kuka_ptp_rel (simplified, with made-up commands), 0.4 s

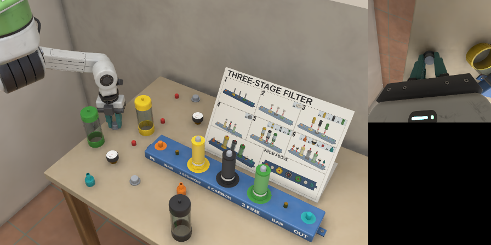R joints -67 69 118 102 -62 -70 112, 684 61 18, 0 0 -100, 38 -92 0, 25. Torso joints 503. Base. Camera -144 -689 1002, 65 35 -68, 45 -89 -3

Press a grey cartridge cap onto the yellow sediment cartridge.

PTP_REL {A1 -0.17, A2 1.25, A3 -0.97, A4 2.13, A5 -0.91, A6 -1.35, A7 -0.96}
GRIP(13.3)
